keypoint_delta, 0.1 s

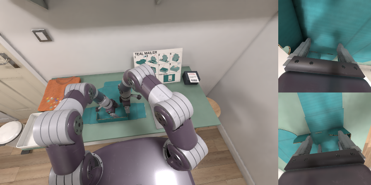R -87 764 424, 0 100 -1, 10 -1 -100, 86. L -168 820 405, 36 93 4, -10 0 99, 88. Base. Head -10 54. Camera 839, 0 81 58, 100 0 0

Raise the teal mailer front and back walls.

R499487504499499509500501494 L501513499499501504500500495 B500500500
